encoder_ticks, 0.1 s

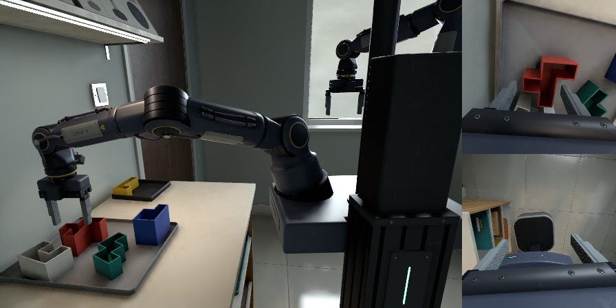R joints -28 14 5 102 -18 76 39, 367 -84 299, 0 0 -100, 0 -100 0, 110. L joints -55 -57 -108 51 -58 79 -80, -37 781 85, 0 0 -100, -5 -100 0, 77. Torso joints 524. Base. Camera -675 339 431, 96 2 -27, 1 -100 -3
1730,2208,2106,3206,1838,2916,2495,110,1427,1401,817,2623,1391,2944,1133,77,524,0,0,2048

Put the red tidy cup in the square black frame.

1730,2208,2106,3206,1838,2916,2495,110,1422,1381,807,2628,1379,2922,1137,77,524,0,0,2048
